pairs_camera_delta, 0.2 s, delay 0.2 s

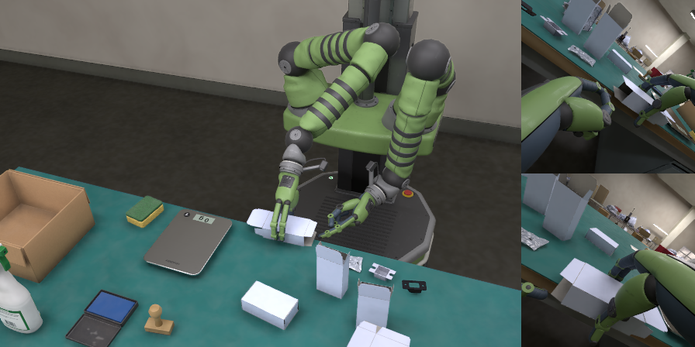R 68 153 1493, -6 93 36, -37 31 -87, 75, tips 15 -4 146, 23 86 144, 6 88 143. L 177 131 1554, -92 28 28, 4 -65 76, 0, tips 35 -91 108, 30 -119 143, 5 -30 68. Camera 1040, -6 -79 -61

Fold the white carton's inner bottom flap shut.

R: position x=+0 y=+0 z=+0 grip=-15 thumb thumb_x=+0 thumb_y=+5 thumb_z=+1 index index_x=+0 index_y=-4 index_z=+0 middle middle_x=+0 middle_y=-2 middle_z=+0 | L: position x=-15 y=-6 z=-3 rotation rx=+0.0 ry=+0.0 rz=-0.1 thumb thumb_x=+0 thumb_y=+0 thumb_z=+0 index index_x=+0 index_y=+0 index_z=+0 middle middle_x=+0 middle_y=+0 middle_z=+0
